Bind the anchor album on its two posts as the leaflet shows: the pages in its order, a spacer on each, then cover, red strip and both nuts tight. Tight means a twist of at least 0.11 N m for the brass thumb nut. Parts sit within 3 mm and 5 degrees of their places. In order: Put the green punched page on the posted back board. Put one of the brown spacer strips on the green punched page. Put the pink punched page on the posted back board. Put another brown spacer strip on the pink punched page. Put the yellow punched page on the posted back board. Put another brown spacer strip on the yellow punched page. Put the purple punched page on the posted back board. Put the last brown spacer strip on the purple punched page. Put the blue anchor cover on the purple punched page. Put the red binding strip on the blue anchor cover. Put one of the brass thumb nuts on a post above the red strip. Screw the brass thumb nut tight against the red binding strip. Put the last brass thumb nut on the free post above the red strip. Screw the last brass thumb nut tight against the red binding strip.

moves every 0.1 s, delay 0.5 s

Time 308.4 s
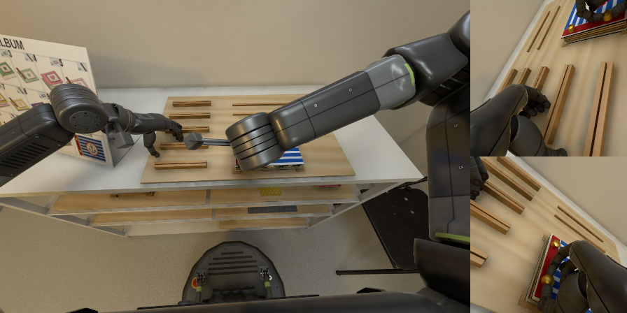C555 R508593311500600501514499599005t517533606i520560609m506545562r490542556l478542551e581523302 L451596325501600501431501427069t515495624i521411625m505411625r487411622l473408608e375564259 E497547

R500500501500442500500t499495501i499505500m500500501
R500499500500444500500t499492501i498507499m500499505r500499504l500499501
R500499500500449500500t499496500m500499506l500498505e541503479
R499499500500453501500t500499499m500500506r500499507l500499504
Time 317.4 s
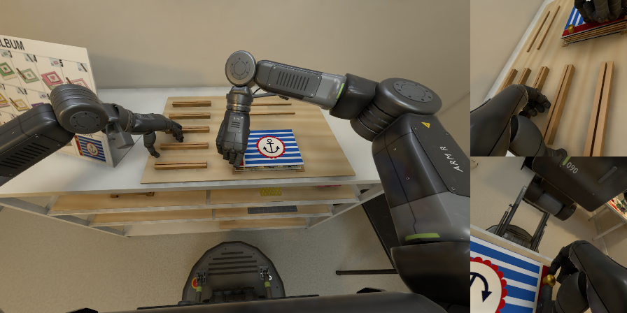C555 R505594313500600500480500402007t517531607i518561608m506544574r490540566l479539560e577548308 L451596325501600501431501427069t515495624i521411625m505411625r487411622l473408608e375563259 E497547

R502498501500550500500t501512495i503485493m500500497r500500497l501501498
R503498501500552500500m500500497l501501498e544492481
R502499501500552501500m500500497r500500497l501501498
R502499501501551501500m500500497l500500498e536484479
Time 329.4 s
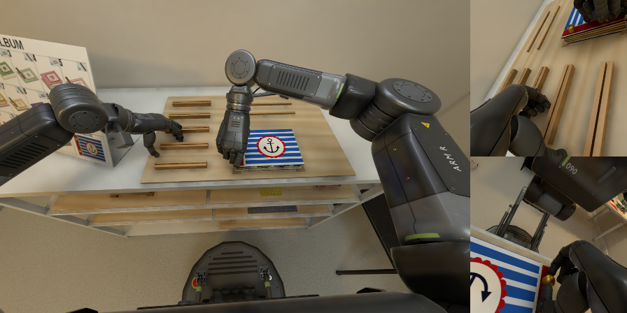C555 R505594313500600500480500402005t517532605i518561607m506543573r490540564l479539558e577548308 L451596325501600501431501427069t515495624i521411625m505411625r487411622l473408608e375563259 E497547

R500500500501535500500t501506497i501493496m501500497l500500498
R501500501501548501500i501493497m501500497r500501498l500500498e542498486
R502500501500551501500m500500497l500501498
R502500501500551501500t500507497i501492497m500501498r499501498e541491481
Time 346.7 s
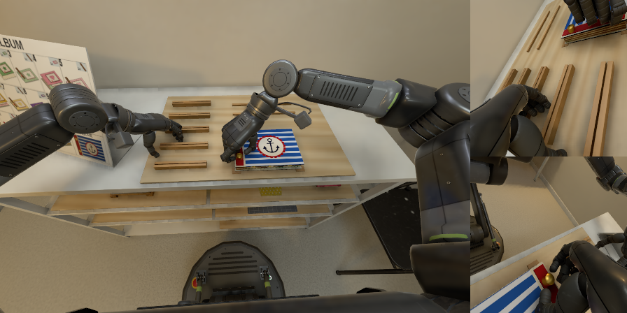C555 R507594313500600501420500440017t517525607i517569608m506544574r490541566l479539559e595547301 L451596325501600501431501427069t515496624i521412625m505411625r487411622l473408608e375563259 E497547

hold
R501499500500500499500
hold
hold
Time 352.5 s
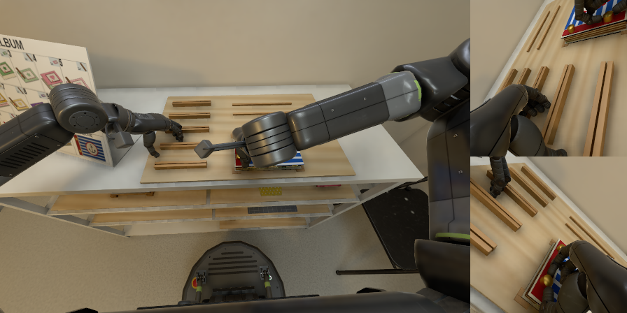C555 R508594312500600501483499599011t514528607i518563608m506545563r490543556l478542551e588530302 L451596325501600501431501427069t515496624i521411625m505411625r487411622l473408608e375563259 E497547

R500498500501450500500r500500502l500500502e535503480
R500499500500453500500r500500502e526501484
R499499500500458501500r500499501
R499498500500461501500r500499501
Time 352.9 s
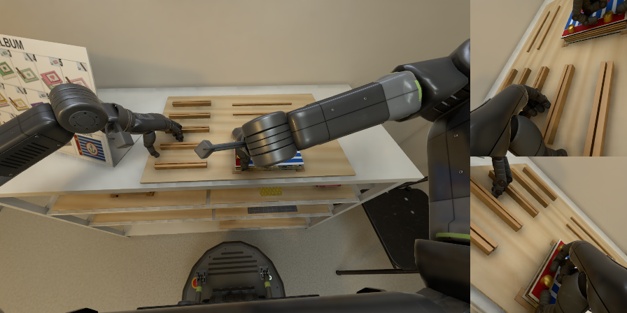C555 R508594312500600500478500598017t517524606i517569608m506543572r490542562l478540557e590530301 L451596325501600501431501427069t515495624i521411625m505411625r487411622l473408608e375563259 E497547

R499498500500462501500l501499501
R499499500500461501500e499523505
R499499500500461501500e496538509
R500500499500458500500e488543513
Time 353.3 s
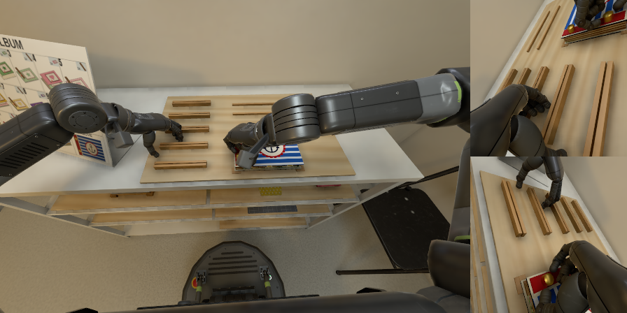C555 R508594313502600500423501564016t517525606i517569608m506543574r490541565l478540559e603531294 L451596325501600501431501427069t515496624i520411625m505411625r487411622l473408608e374563259 E497547

R500501498500452500500
R499500499500447500500
R499499499500445500500e460509521
R499498498500455500500
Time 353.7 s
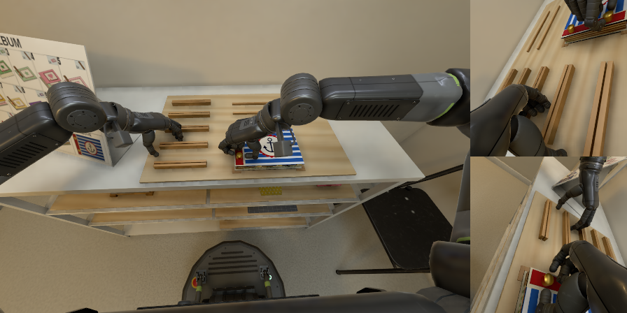C555 R507593313500600501401500515016t517525606i517569608m506543574r490540566l479539560e606536293 L451596325501600501431501427069t515496624i521411625m505411625r487411622l473408608e375563259 E497547

R500498498500475500500
hold
hold
R501500500
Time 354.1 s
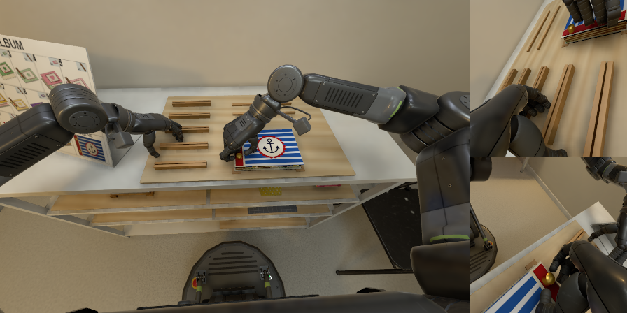C555 R507594314500600500413500451016t517525606i517569608m506543574r490540566l479539560e598550300 L451596325501600501431501427069t515496624i521412625m505411625r487411622l473408608e375563259 E497547

hold
hold
hold
R500500500
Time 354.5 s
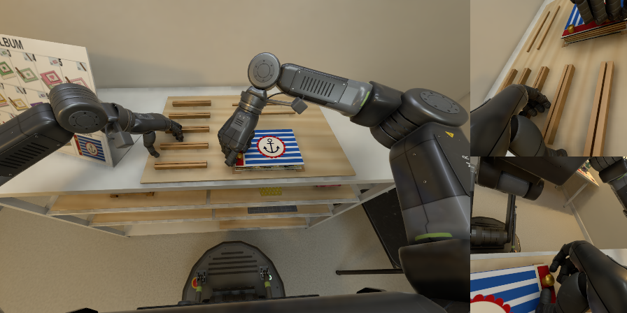C555 R506593313499600500440499420016t517525606i517569608m506543574r490540566l479539560e589551304 L451596325501600501431501427069t515496624i521411625m505411625r487411622l473408608e375563259 E497547

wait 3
R501500498t500501500
Rt500504499i500496499m500500499r500500499l500500499
R500500498t500502500i500498500m500501500r500499500l500501500
Rt500504500i500495500r500500501
Rt501503501i501496501m500500501r500500501
Ri501495500
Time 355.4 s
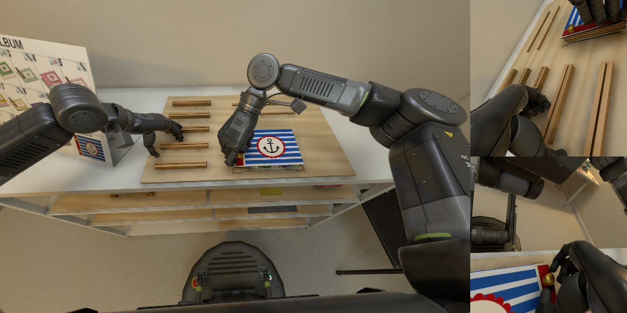C555 R506594313499600500440500420016t517525606i517569608m506543574r490540566l479539560e588551304 L451596325501600501431501427069t515496624i521411625m505411625r487411622l473408608e375563259 E497547

Ri501495500l500499500
Rt500502500i500495500
Rt500503500i500495500
R501499500500502500500t500503500i500501500
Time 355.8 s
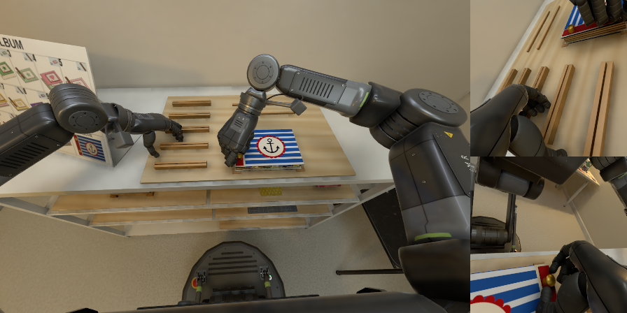C555 R506594313499600500440500420011t517528606i517566608m506544574r490540566l479539560e588551304 L451596325501600501431501427069t515496624i521411625m505411625r487411622l473408608e375563259 E497547

R501500500500510500500t500504499
R502500500500519500500t500504497i501494497m500500499r500500499
R502500500500523500500t501511494i502485493m500500497r500500497l501501498
R501500500500524500500t502518489i504479487e519494491
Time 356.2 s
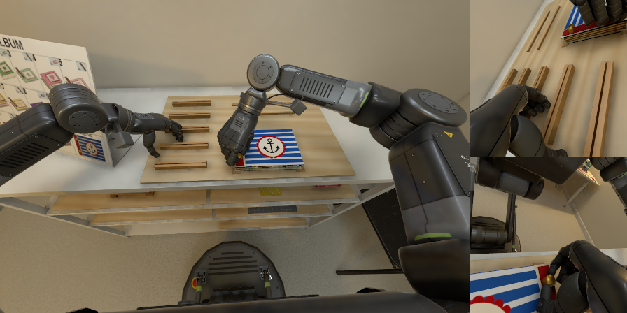C555 R506594313499600500440500420006t518531607i518560608m506543575r490540567l479539560e588551304 L451596325501600501431501427069t515496624i521411625m505411625r487411622l473408608e375563259 E497547

R501499500501525500500t503520488i505479486m500500497r500500497l501501497
R501499501501524500500m500500497r500500497l501500497
R501500501500516500500m500500497r500500497
Rm500500497r500500497l500500498
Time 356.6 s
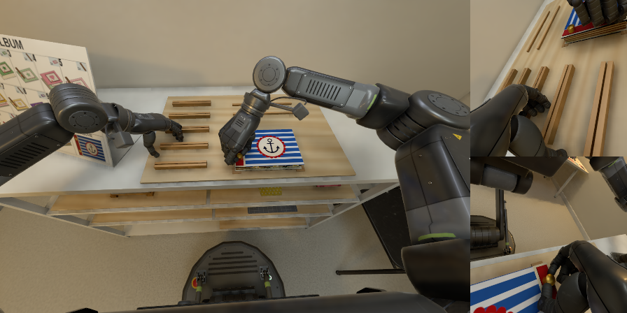C555 R506594313500600500427500432004t518533606i518560608m506544574r490540566l478539560e591551303 L451596325501600501431501427069t515496624i521411625m505411625r487411622l473408608e375563259 E497547

Rm500500497r500500497l500500498
hold
Rt506520487m500500497r500501497l500500498
R501500502500506500500
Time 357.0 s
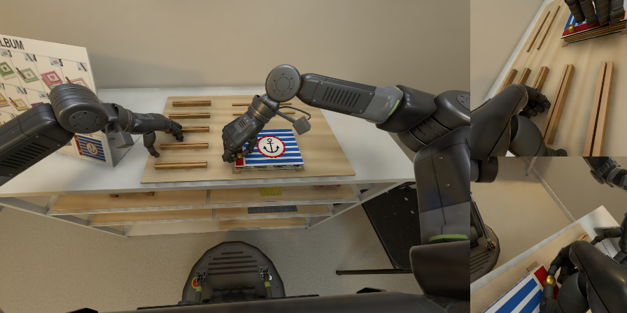C555 R507594313500600500409500459003t515533606i518559608m506544570r490540562l479540556e599549300 L451596325501600501431501427069t515495624i520411625m505411625r487411622l473408608e375563259 E497547

R501500502500515500500m500500497l500501498
R501500502501522500500
R501500503501525500500m500501498r499501499e514488491
R501500503500521500500
R501500503500512500500t507521487r499501499l500501499
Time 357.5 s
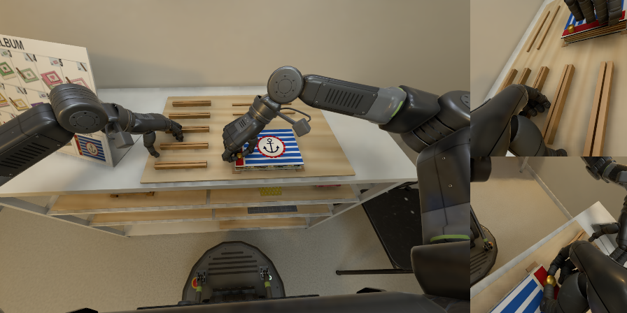C555 R507594313500600500408500461004t515533606i518560608m506544567r491540559l479540554e600549299 L451596325501600501431501427069t515495624i520411625m505411625r487411622l473408608e375563259 E497547

hold
hold
R501500504501511500500
R501500504501522500500
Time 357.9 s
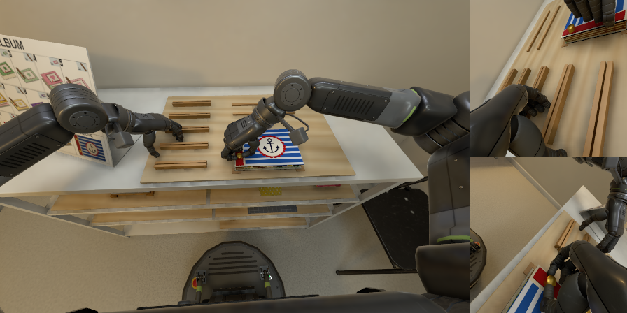C555 R507594313500600500401500485004t514533606i518560609m506544564r490541557l479540552e604547296 L451596325501600501432501427069t515495624i520411625m505411625r487411622l473408608e375563259 E497547

R502500504500528500500
R502500504500527500500
R502500504500518499500
R502500505500509499500t510521486r500501500
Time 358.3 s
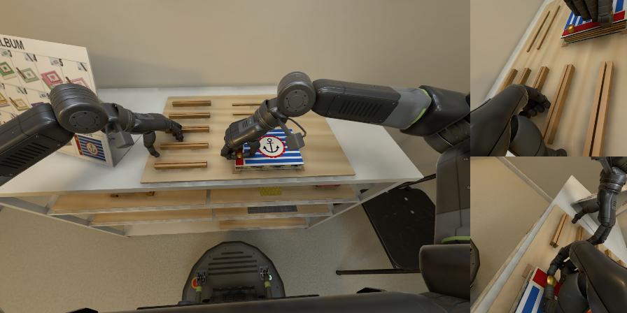C555 R507594313499600500400499494004t514533607i518560609m506545563r490542556l478541551e605545296 L451596325501600501432501427069t515495624i520411625m505411625r487411622l473408608e375563259 E497547

hold
hold
R503500505501514499500
R503500505501525499500
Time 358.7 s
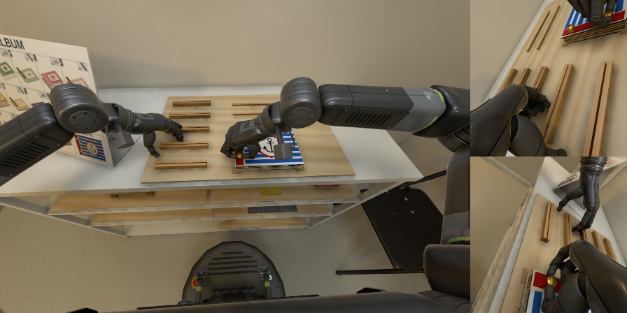C555 R507594312499600500403499525004t512533607i519560609m506545563r490542556l478541551e607542294 L451596325501600501431501427069t515495624i521411625m505411625r487411622l473408608e375563259 E497547

R503500504501521500500e496493501
R503500504
hold
hold
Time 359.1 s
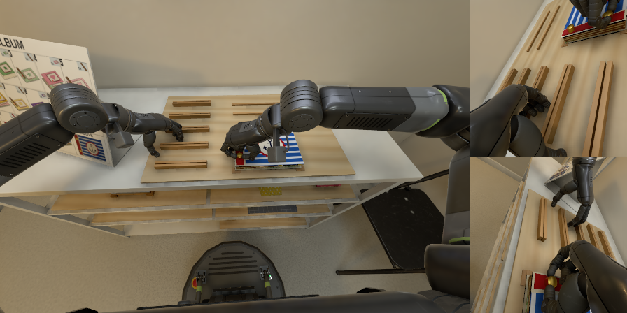C555 R507594312499600500405500532005t513533607i519560609m506545563r490543556l478541551e607541294 L451596325501600501431501427069t515495624i521411625m505410625r487411622l473408608e375563259 E497547

Rt504512494i501489494 L500492500
R503498504t500499500i500499500 L500479499
R502487504i500501500 L501462498t500501500m499500500
R504473502t500498500i500502500 L502453493t500501500
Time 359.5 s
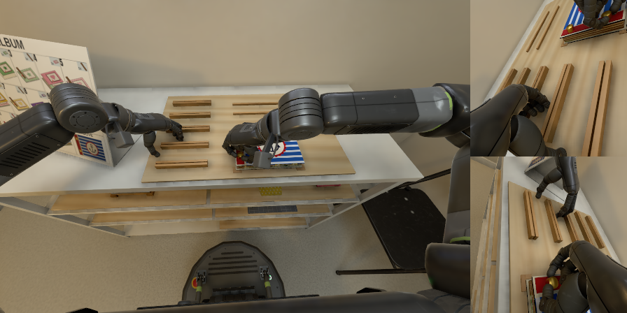C555 R507594312499600501415499552004t516533607i519559608m506545563r490543556l478541551e606539294 L451596325501600501431501427068t515494624i521411625m505410625r487411622l473408608e375563259 E497547

R514461501500500500500t500497500i500503500 L502445487
R527458499499499500500t500495501i500506500m500499503r500499502l500499501 L501443483
R541462500500498500500t500492499i499509499m500500506r500499504l501497503 L501450484
R550469502500497500500t501495499m500500506l500498505e536498463 L502462488
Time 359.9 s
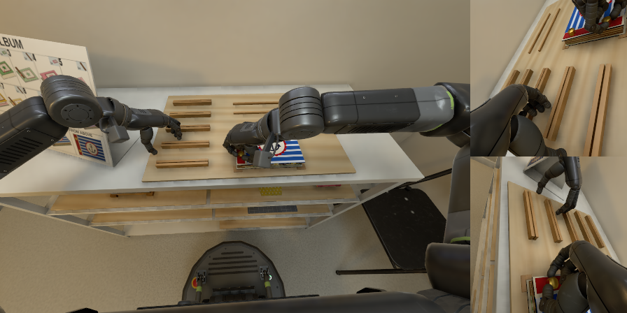C555 R508592312500600501415500553005t516532607i518559609m506545563r490543556l478541551e606538293 L451588324501600501432501427069t515495624i521411625m505411625r487411622l473408608e375561260 E497547

R555474503500497499500t501497499m500500506r500499507l500499503 L502478493
R554474503499497499500m500499505r500499505l500500502
R553473502499497500500m500499504r500499505l500501503
R551473502500497500500m500500503r500500502
